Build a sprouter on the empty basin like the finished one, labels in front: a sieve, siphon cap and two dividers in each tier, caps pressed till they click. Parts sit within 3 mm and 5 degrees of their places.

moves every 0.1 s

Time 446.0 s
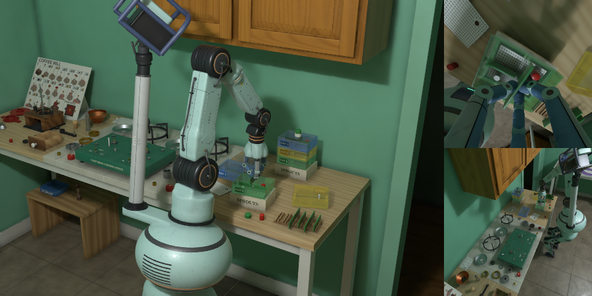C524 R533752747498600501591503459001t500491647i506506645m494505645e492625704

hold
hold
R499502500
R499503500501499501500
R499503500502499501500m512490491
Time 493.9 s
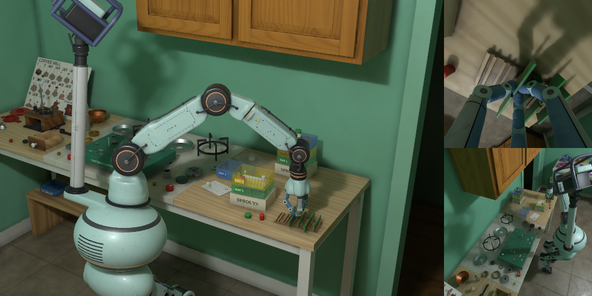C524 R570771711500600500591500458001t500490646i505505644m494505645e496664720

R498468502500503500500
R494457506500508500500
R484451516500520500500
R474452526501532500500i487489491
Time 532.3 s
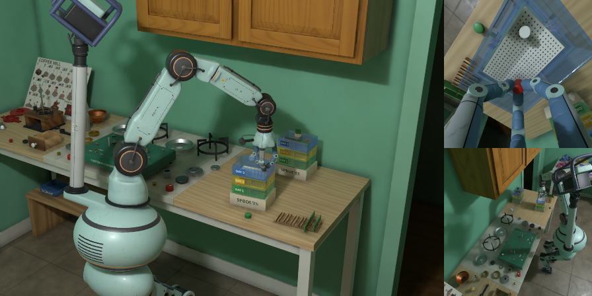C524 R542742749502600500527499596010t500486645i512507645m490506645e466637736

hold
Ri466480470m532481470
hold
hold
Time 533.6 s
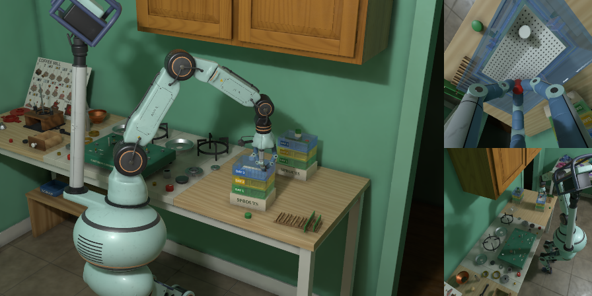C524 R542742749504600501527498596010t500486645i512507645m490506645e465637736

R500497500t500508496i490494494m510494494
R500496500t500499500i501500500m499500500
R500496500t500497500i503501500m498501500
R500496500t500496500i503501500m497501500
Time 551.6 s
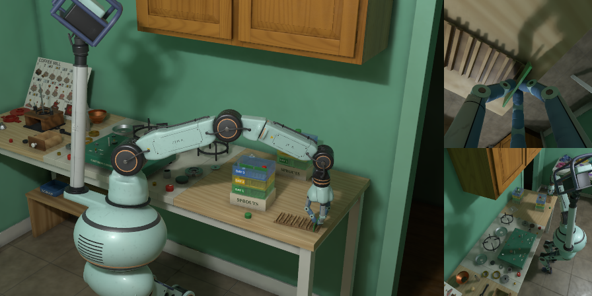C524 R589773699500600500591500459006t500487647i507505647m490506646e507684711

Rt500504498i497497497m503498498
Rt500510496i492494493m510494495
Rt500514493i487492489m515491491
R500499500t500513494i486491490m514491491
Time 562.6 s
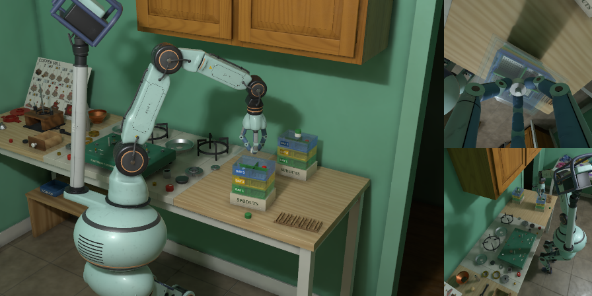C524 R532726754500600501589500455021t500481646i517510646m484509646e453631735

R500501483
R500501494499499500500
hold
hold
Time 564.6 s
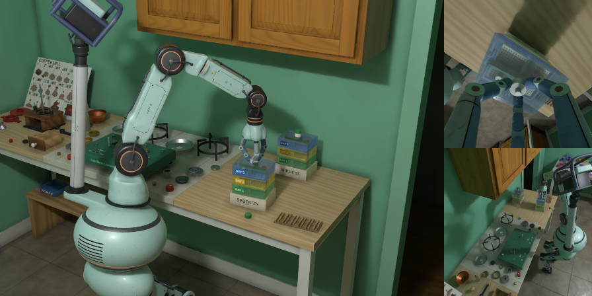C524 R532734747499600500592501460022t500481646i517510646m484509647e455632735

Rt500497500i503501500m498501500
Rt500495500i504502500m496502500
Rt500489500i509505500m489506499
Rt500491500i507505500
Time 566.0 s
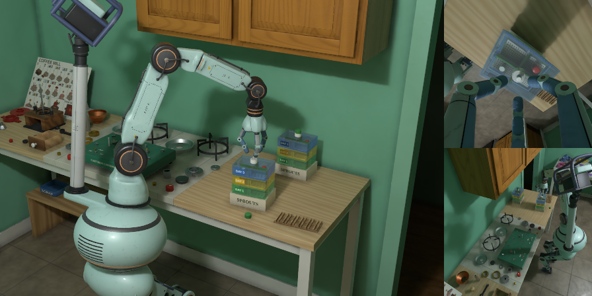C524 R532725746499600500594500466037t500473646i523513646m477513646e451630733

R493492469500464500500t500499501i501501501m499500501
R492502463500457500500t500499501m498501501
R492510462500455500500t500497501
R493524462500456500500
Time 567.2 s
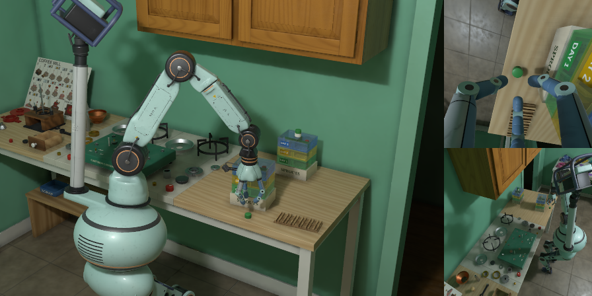C524 R526761718499600500571500570037t500473646i523513646m477513647e467637727

R500524500
R499512500
hold
hold
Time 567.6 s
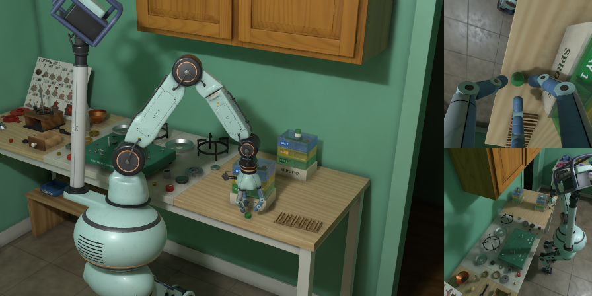C524 R526770718500600500571500570037t500473646i523513646m477513647e471639727

hold
R501506500
R501511499
R501511499
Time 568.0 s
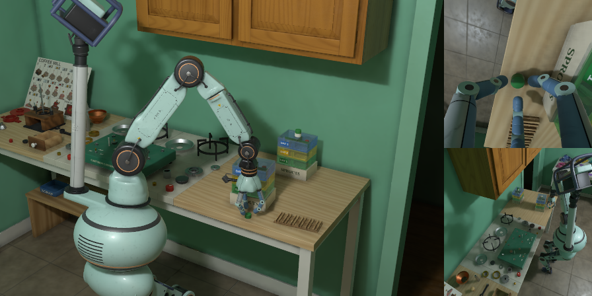C524 R526772718500600500571500570037t500473646i523513646m477513647e473640727

R500509500t500505500i496498500m504498500
R500510500
R500510500t500505500i496498500m504498500
R500506500t500505500i496497500m504497500
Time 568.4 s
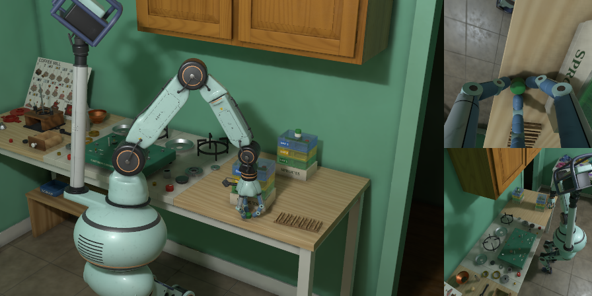C524 R526777717500600500571500570028t500478646i519511646m481511647e476643727

Rt500505500i496498500m504497500
Rt500505500i496497500m504497500
Rt500501500i499499500m501500500
Rt500507497i490494495m510495495
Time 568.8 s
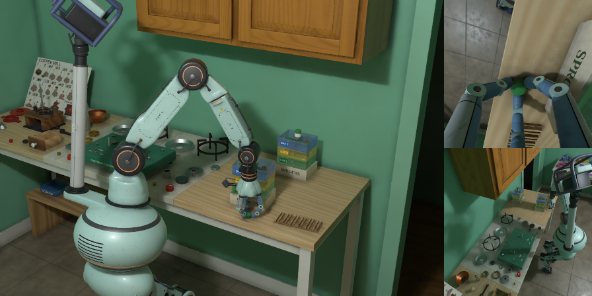C524 R526777717500600500571500570023t500481647i517510647m483510647e476643727

Rt500514493i482489489m519489489
R500499500t500519489i476486484m524486484
R500493500i477487486m523487485
R500484500
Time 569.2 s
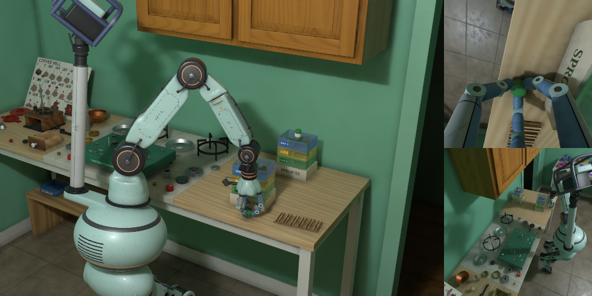C524 R526774718500600500571500570019t500483645i516509645m485509646e475642727

R500471500t500517491m522487486
R500459500
R499454500
R499453500
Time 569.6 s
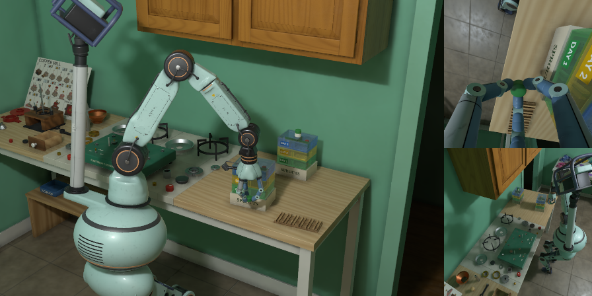C524 R526757718500600500571500570019t500483645i515509645m485509646e464635727

R500453500
R500454501
R501453502
R501455506
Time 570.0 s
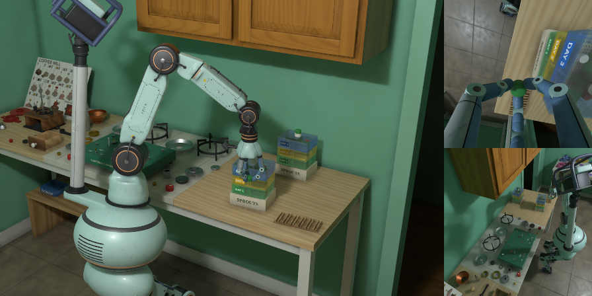C524 R526736718500600500571500570019t500483645i515509645m485509646e452629728

R505459522
R508466539
R510478552
R511491556
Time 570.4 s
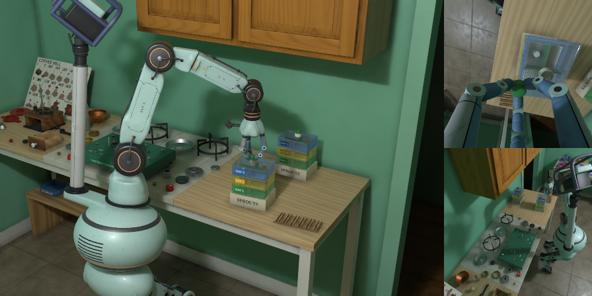C524 R529723736500600499571500570019t500483645i515509645m485509646e448628731

R510503545
R506509530i478489487m522486486
R503507514
hold
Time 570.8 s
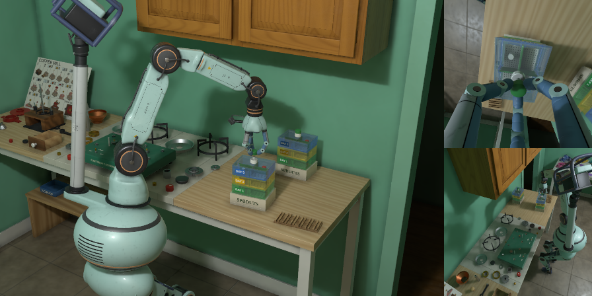C524 R532725747500600499571500570019t500483645i515509645m485509646e452630734

hold
R500501499501500500500
hold
R500500500
hold
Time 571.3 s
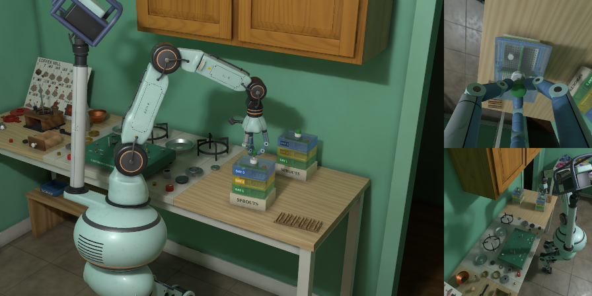C524 R532725747500600500571500570019t500483645i515509645m484509646e452630734

R500501500498500500500
R500503500497500500500
R500504500
R500504500
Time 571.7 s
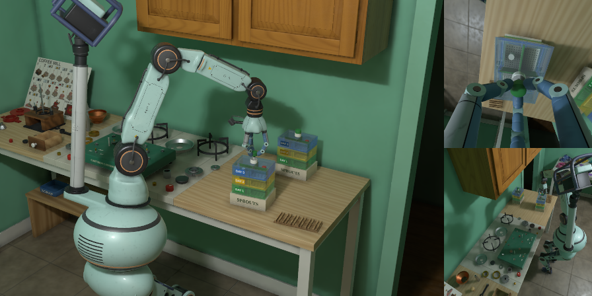C524 R532726747500600498571502570019t500483645i515509645m484509646e452630734

R500504500
R500505500
R500506500
R500506500
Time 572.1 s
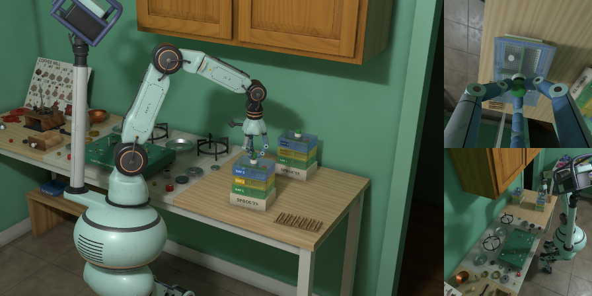C524 R532729747500600498571502570019t500483645i515509645m484509646e453631734

hold
hold
hold
R500502500t500520489i474486483m526483481
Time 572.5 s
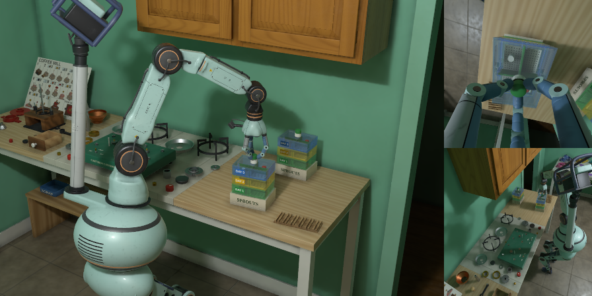C524 R532730747500600498571502570019t500483645i515509645m484509646e453631735

R500505500t500531479i463479467m537477465
R500507500t500533476i461478463m540476461
R500508500t500533476m540476460
R500509500i462479465
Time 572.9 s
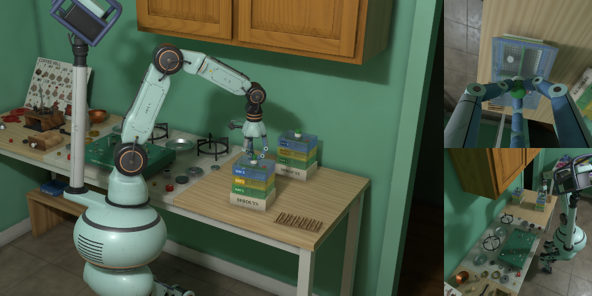C524 R532731747501600498571501570017t500485644i514508644m484508645e454631735

R500511500m540476461
R500512500i462478464m541477461
R500513500
hold
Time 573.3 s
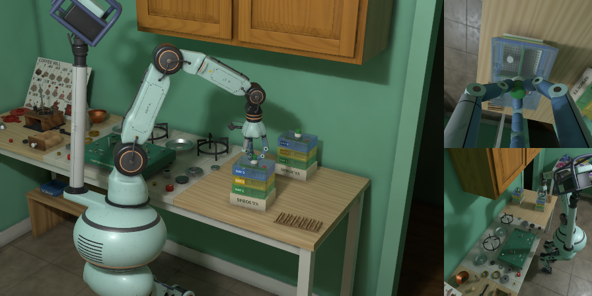C524 R532731747501600498571501570017t500485644i513508643m484508645e454631735

hold
hold
R501504499
R500497499499500502500t500526484i470482476m534481474
R500496500t500509496i488493494m513492494
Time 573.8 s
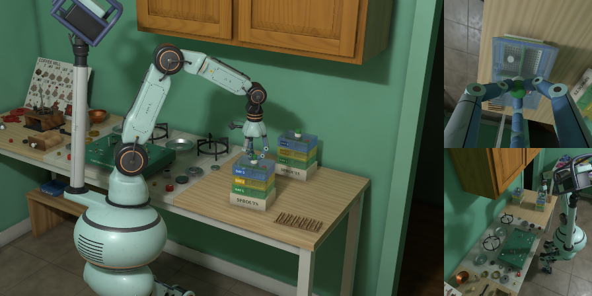C524 R532730747499600497571502570017t500484645i514508644m484509646e454631735

Rt500499500i500500499m499500500
R500499500t500497500i501501500m498501500
Rt500496499i503502499m496502499
Rt500492500i507504500m494504499
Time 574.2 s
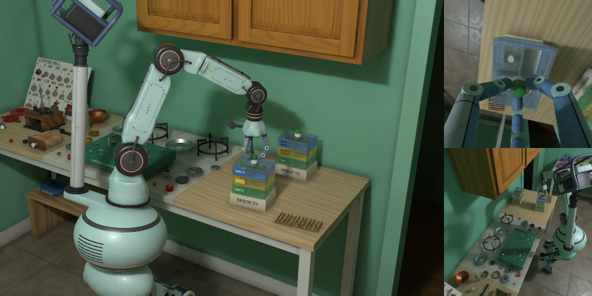C524 R532730747499600497571503570026t500480645i517510644m480511646e454631735

Rt500491501i509505501m494504500
Rt500494502i507503502m496503501
Ri503501502
hold
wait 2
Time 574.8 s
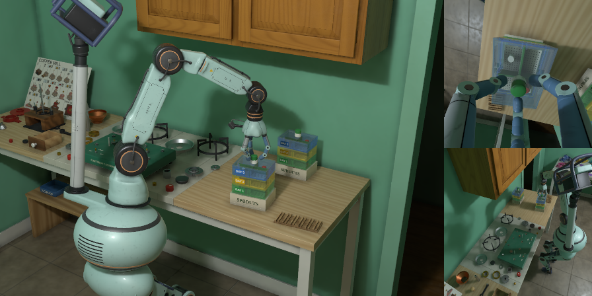C524 R532730747499600497571502570040t500472647i524514647m475514646e454631735

R500494500
R500487500
R499477500
R499468500
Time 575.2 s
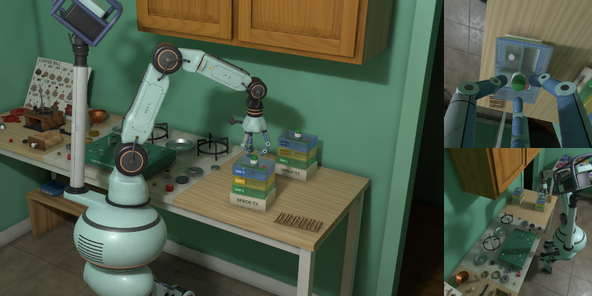C524 R532724747499600497571502570040t500472647i524514647m475514646e452630734

R500465500
R500468500t500494500i505503500m495503500
R500478499t500490500i509505500m492505500
R500488499
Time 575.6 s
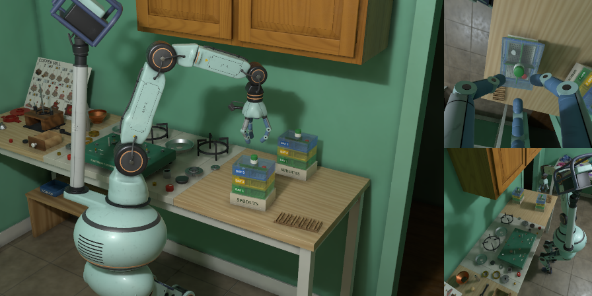C524 R531712747499600497571502570045t500469647i526515647m473515647e448629733

R500495500
hold
hold
hold
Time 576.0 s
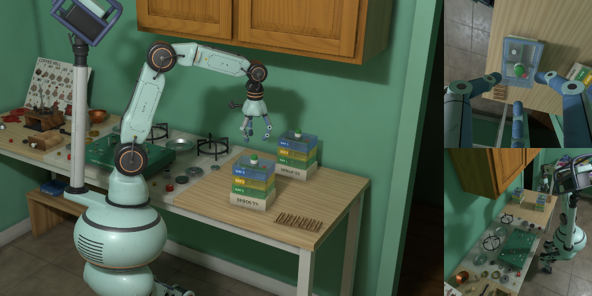C524 R531710747499600497571502570059t500462647i533519647m467519647e448629733

hold
hold
hold
hold
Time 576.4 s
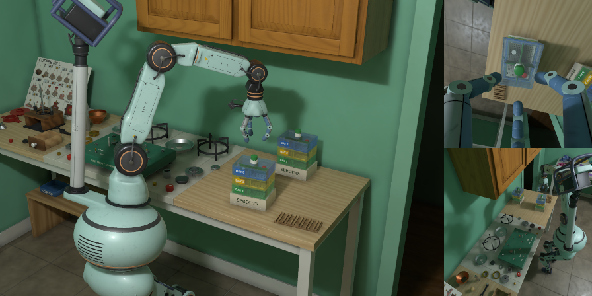C524 R531710747499600497571502570060t500462647i533519647m467519647e448629733

hold
hold
hold
hold
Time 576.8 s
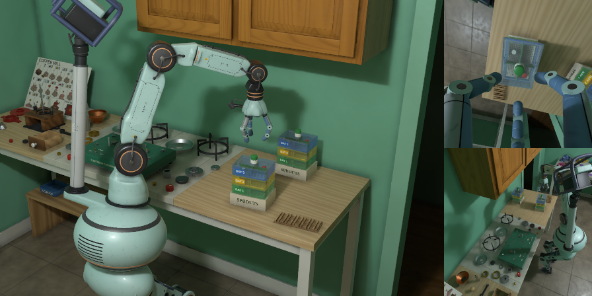C524 R531710747499600497571503570060t500462647i533519647m467519647e448629733

done
